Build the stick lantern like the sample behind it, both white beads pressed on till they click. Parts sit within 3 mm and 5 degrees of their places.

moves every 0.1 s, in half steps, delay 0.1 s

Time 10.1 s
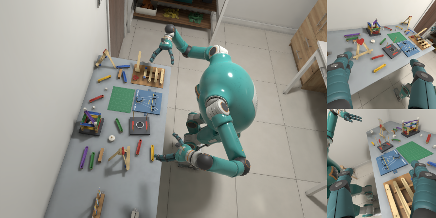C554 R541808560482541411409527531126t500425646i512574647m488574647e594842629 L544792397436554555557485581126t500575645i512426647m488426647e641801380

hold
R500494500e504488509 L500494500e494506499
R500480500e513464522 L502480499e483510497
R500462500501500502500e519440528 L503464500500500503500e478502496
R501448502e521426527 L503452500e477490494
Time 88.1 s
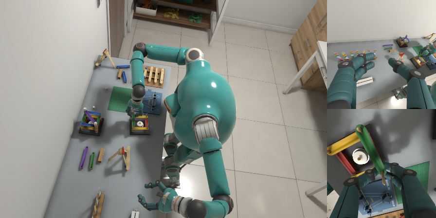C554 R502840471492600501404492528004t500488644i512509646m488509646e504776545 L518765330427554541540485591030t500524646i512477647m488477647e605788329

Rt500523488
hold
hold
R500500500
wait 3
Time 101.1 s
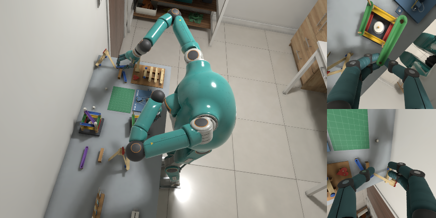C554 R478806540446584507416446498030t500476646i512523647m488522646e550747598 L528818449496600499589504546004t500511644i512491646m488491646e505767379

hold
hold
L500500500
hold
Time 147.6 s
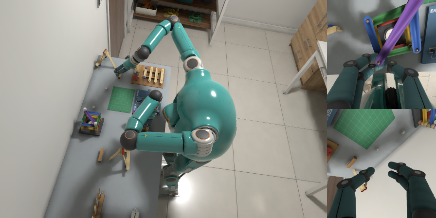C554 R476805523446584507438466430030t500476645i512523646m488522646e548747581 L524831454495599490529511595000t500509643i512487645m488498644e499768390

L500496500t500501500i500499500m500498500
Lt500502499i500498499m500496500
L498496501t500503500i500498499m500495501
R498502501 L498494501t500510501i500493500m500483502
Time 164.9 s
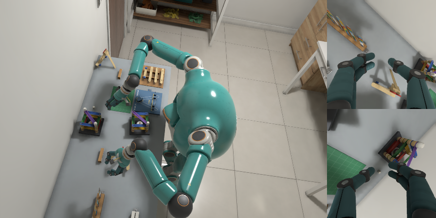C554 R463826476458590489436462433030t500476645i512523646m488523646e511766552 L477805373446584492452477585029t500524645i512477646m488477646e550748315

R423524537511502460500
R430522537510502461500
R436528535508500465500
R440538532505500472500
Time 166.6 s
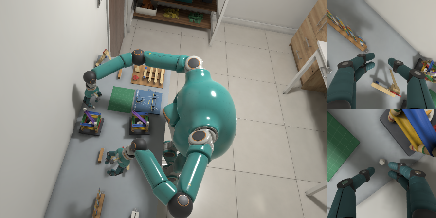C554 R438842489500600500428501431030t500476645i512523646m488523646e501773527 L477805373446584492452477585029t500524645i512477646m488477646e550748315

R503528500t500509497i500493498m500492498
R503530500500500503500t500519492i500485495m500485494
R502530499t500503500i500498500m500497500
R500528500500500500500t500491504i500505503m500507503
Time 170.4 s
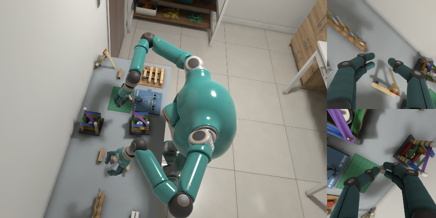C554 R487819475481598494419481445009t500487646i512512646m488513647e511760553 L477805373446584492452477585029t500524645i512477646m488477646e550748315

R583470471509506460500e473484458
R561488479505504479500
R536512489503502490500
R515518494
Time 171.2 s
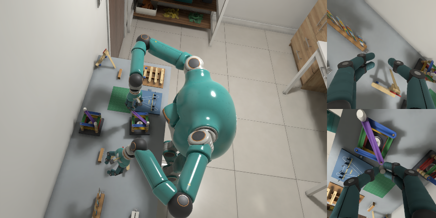C554 R501818471500600500415500447009t500487646i512512646m488513647e507760546 L477805373446584492452477585029t500524645i512477646m488477646e550748315

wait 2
R500502500501500502500
R502506499502500503500
R503510498503500505500
R503510498503500505500
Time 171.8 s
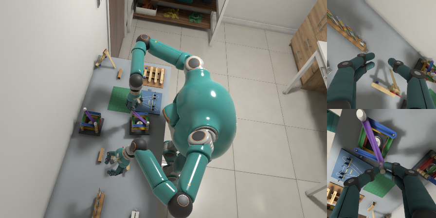C554 R501819471499600501415499447009t500487646i512512646m488513647e507760545 L477805373446584492452477585029t500524645i512477646m488477646e550748315

R504510499503500505500
R504508499503500505500
R504508499504500502500
R502510499504500502500
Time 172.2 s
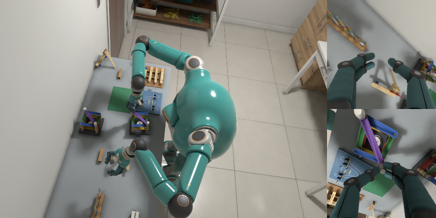C554 R502821471495600504415498447009t500487646i512512646m488513647e506761544 L477805373446584492452477585029t500524645i512477646m488477646e549748315

R500510500502500503500
R500510500i500497499m500494497
R500508500
R498508501
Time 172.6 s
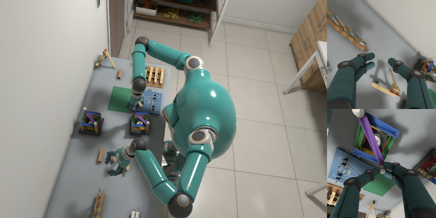C554 R502823471494600505415497447009t500487646i512512646m488512647e506762543 L477805373446584492452477585029t500524645i512477646m488477646e549748315

R498508504
R498508504
R500508503
R500506500
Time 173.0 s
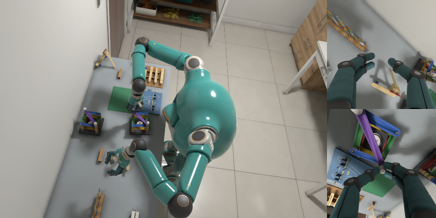C554 R502824471494600505415497447009t500487646i512512646m488512646e506763544 L477805373446584492452477585029t500524645i512477646m488477646e550748315

R500506500
R500508500
hold
R500502500
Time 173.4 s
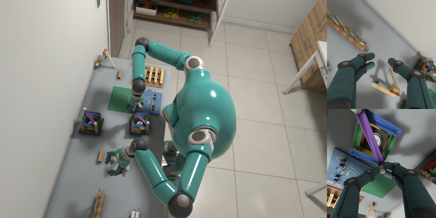C554 R502826471494600505415497447008t500487646i512512647m488512646e506764544 L477805373446584492452477585029t500524645i512477646m488477646e549748315

hold
Ri500495498m500496499
Rt500507498i500493498
Rt500516492i500486494m500490496
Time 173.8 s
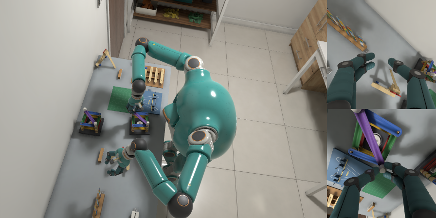C554 R502826472494600505415497447008t500487646i512513647m488511646e506764544 L477805373446584492452477585029t500524645i512477646m488477646e550748315

Rt500527484i500477489m500481491
R500504500t500533478i500471485m500475487
R499508498i500469483m500478488
R499512498t500529481i500466481m500491496
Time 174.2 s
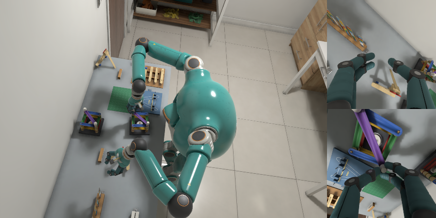C554 R502826472494600505415497447000t500493642i512515647m488497640e506764544 L477805373446584492452477585029t500524645i512477646m488477646e550748315

R497514500t500518488i500480489m500493497
R497514500t500512493i500487494m500496500
R499518498t500509496i500490496m500499501
R500520500t500507497i500491496m500501502
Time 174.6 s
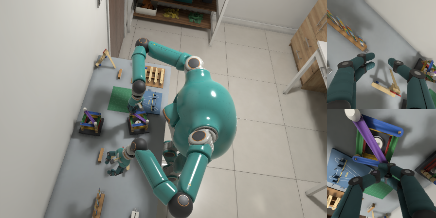C554 R502827472493600505415497447000t500503638i512501643m488492638e506765544 L477805373446584492452477585029t500524645i512477646m488477646e549748315

R498524501t500505498i500493497m500504503
R497500500500500500500
R499500498500500497500t500507497i500492496m500503503
Rt500508497i500491496m500500502
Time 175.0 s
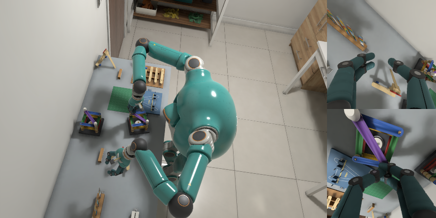C554 R502827472492600505415496447000t500502639i512502644m488494639e506765544 L477806373446584492452477585029t500524645i512477646m488477646e549748315

Rt500506497m500501502
Rt500507497
Ri500490495m500500501
Rt500508496
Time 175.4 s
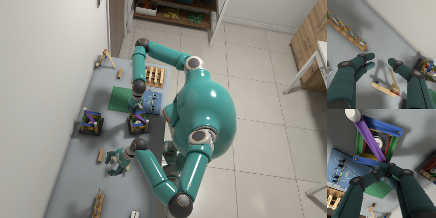C554 R502827471493600505415497447000t500502640i512502644m488494640e506764544 L477805373446584492452477585029t500524645i512477646m488477646e550748315

R500500500m500499500
R500496500500500497500
Rt500507497i500490496m500499500
Rt500505498i500492497m500500501
Rt500502500i500494498m500503502
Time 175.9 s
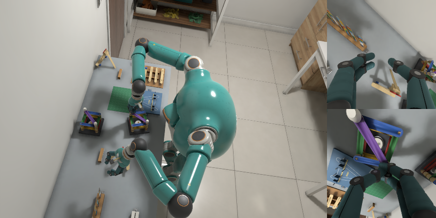C554 R502826471494600505415498447000t500503641i512503646m488495641e506764544 L477805373446584492452477585029t500524645i512477646m488477646e550748315

Rt500499501i500497499m500505503
Rt500497502i500498499m500506503
Ri500497499
Rm500505503
Rt500496502i500498499m500507504
Rt500495502
Ri500499499
Rt500498501i500496498m500505503
Ri500497498m500506503
Rt500501500i500495498m500504502
Rt500499501i500496498
Rt500498502i500497499m500506503
Rt500497502
Ri500498499
R498498501t500496502
R498496501m500506504
R499494498i500498499m500507504
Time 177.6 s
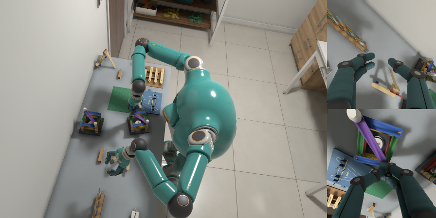C554 R502826472494600505415498447000t500502642i512504647m488496642e506764544 L477805373446584492452477585029t500524645i512477646m488477646e550748315

R499492498t500494503i500499500m500508504
R500490500
R500490500t500494503
R500488500i500499499
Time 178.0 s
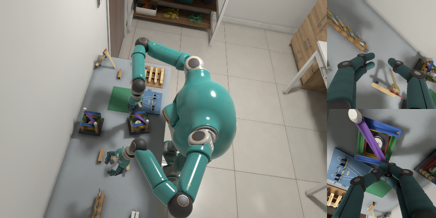C554 R502824471494600505415498447000t500501642i512504647m488496643e506763544 L477805373446584492452477585029t500524645i512477646m488477646e550748315

R500486500t500494503
R500486500
R502492499t500493503i500500499m500509504
Ri500500499
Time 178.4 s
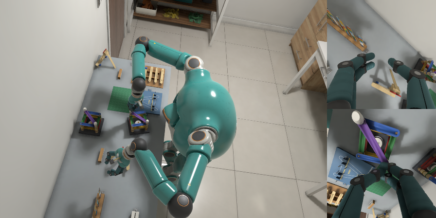C554 R502821471494600505415498447000t500501642i512504647m488496643e506761544 L477805373446584492452477585029t500524645i512477646m488477646e550748315

R500500500i500501500
Rm500510504
Rt500492502
hold
Rt500491503m500511505
R500498500t500488504i500505501m500515506
Rt500481504i500512501m500522506
R501496502t500477503i500516501m500527506
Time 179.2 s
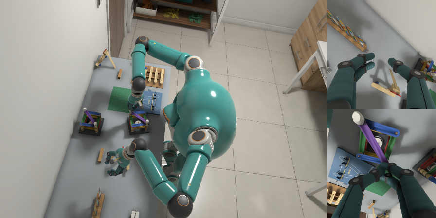C554 R502821471494600505415498447000t500499641i512506647m488495642e506761544 L477805373446584492452477585029t500524645i512477646m488477646e550748315

Rt500478503i500512500
hold
Rt500496501i500502500m500506501
Rt500500501m500501500
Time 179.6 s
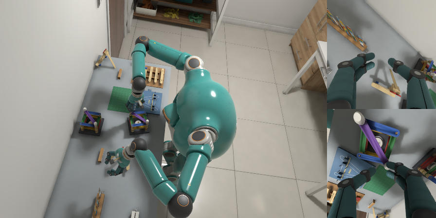C554 R502821472494600505415498447026t500477644i512520647m488521648e506761544 L477805373446584492452477585029t500524645i512477646m488477646e550748315

hold
Rt500502500m500499499
Ri500499499
Rt500501500
hold
R499500498m500499500
R492500499496500498500
R486500498494500495500t500501500
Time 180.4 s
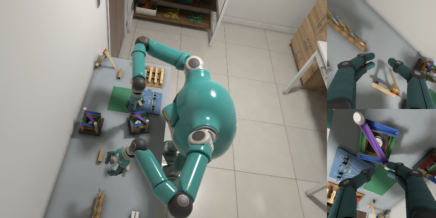C554 R501821471495600504415498447024t500479645i512519646m488520647e506761544 L477805373446584492452477585029t500524645i512477646m488477646e550748315

R484500499493500493500
R484502499493500493500
R490504500
R496506498499500498500
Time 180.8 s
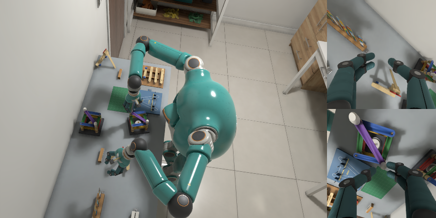C554 R499821471499600500415499447023t500480645i512519646m488519647e507762546 L477805373446584492452477585029t500524645i512477646m488477646e549748315

R499512498
R500518500
R500518500
R500516500
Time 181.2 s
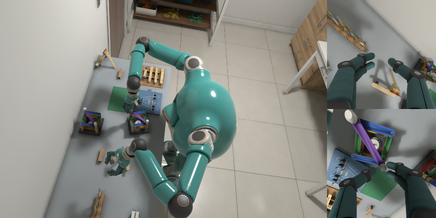C554 R499824471500600500415500447022t500480645i512519646m488519647e507764546 L477805373446584492452477585029t500524645i512477646m488477646e549748315

R498512501
hold
R500502500
hold
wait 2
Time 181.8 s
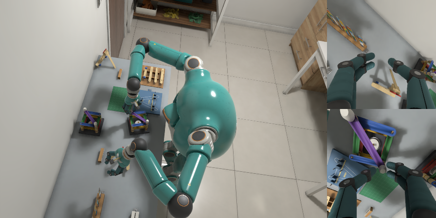C554 R498826471500600500415500447022t500480645i512519646m488519647e507765546 L477805373446584492452477585029t500524645i512477646m488477646e550748315

hold
Rt500504500i500496500m500494499
Rm500494499
Rt500504500i500496500m500495500
Rt500504500i500495500m500499500
Rt500504500m500501500
